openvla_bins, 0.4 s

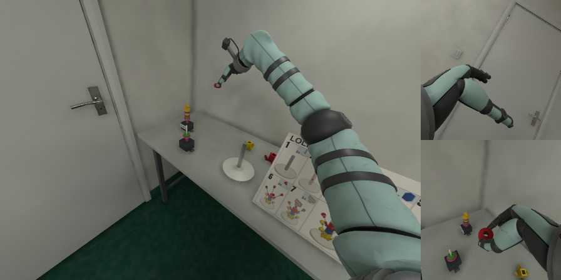R 34 -229 573, -62 58 53, 17 -56 81, 14, tips 13 21 104, 12 57 105, 5 38 53. L -522 219 -26, 9 -57 82, 87 44 21, 81, tips 13 10 103, 18 -89 104, 3 -89 105. Base. Head -24 24. Camera 508, 9 -81 -58

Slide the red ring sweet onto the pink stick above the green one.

104 157 152 126 138 135 0 128 128 128 128 128 128 128 128 128 128 128 128 128 128 128 255 128 128 128 128 128 128 128 128 128 128 128 128 128 128
